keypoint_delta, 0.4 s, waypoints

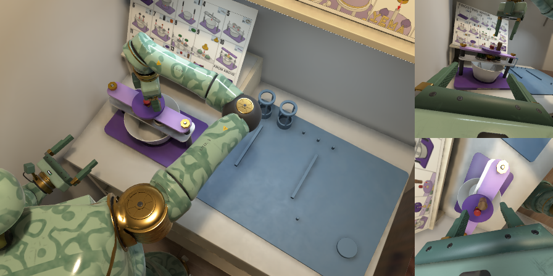R -192 947 603, -1 100 1, 17 1 -98, 70. L -428 1046 476, 70 -4 72, 72 1 -70, 110. Base. Camera 2025, -4 90 44, 100 4 0

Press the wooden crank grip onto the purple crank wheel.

R541443473500500501499500501 L500498500501504499501503500 B500500500
